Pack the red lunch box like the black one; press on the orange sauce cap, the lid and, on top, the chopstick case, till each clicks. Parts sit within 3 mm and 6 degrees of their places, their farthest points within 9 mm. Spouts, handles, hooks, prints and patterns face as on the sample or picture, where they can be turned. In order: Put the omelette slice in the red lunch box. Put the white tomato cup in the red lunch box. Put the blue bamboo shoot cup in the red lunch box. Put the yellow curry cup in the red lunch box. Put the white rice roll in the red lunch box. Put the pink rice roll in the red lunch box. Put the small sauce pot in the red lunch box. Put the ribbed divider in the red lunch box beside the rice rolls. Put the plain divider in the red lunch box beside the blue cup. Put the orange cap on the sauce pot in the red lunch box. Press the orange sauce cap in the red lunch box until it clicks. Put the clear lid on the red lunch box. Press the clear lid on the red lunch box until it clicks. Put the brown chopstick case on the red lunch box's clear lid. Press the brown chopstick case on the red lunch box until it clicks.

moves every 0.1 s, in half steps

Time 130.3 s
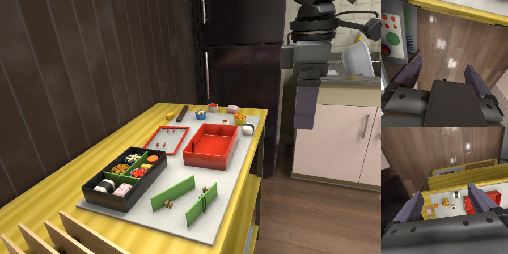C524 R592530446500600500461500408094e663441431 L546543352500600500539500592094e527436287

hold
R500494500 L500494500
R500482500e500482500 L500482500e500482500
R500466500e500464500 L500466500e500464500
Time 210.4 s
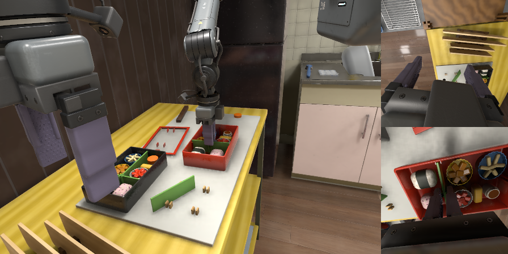C524 R507591420500600500536500593013e519475476 L465532302500600500422500563094e520446257

Re503522505
R500504500
hold
hold
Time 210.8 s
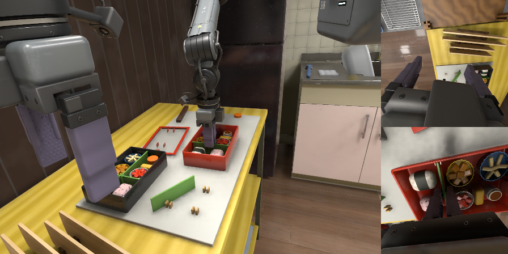C524 R507592420500600500536500593013e519477477 L465532302500600500422500563094e520446257

R500500500500500500510
R500500500500500500503
hold
hold
R500500500500500500496
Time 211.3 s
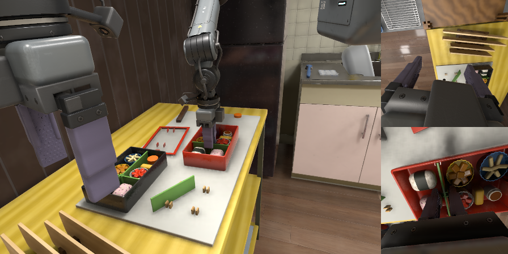C524 R507592420500600500536500593022e519477477 L465532302500600500422500563094e520446257

hold
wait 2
R500500500500500500497
hold
hold
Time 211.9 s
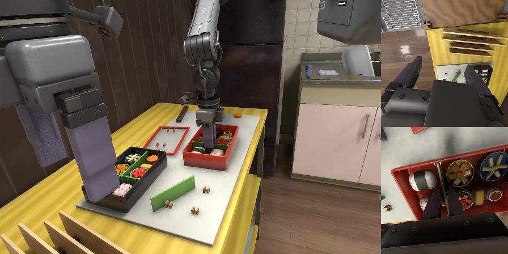C524 R507592420500600500536500593019e519477477 L465532302500600500422500563094e520446257

R500492500
R500484500
R500476500
R499472498
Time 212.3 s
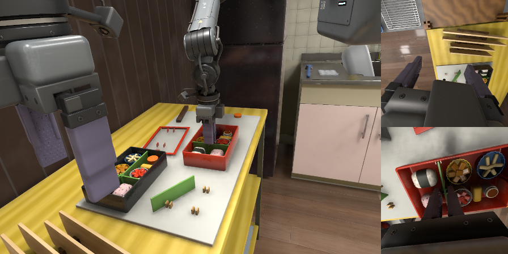C524 R507588420500600500536500593016e520475478 L465532302500600500422500563094e520446257

R492466486500496500500
R482466469500488500500
R468474440499472498500e476478440
R455486419500456500500
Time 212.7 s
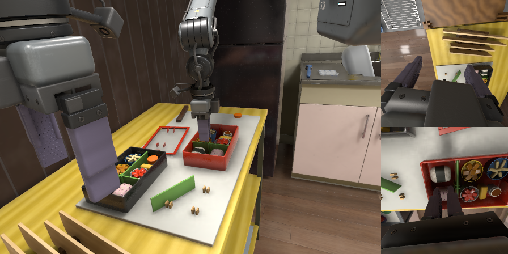C524 R501582411500600500521500598016e517471472 L465532302500600500422500563094e520446257

R450498406500444500500
R448504403500436500500
R447506401500432500500
R448506403500434500500
